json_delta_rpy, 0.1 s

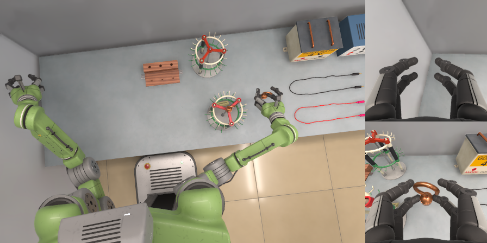R 446 -557 195, 80 1 -60, 1 -100 0, 48, tips 18 -32 147, 18 32 147, -18 19 145, -18 -19 145. L 561 414 388, 67 43 -61, 22 -90 -38, 34, tips 18 25 147, 18 -25 147, -18 -26 146, -18 27 146. Base. Camera 235 -180 1345, 11 1 -99, -11 -99 -2

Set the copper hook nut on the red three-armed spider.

{"right": {"position": {"x": 15.7, "y": 11.6, "z": 11.9}, "rotation": {"roll": -0.1, "pitch": 0.5, "yaw": -2.4}}}
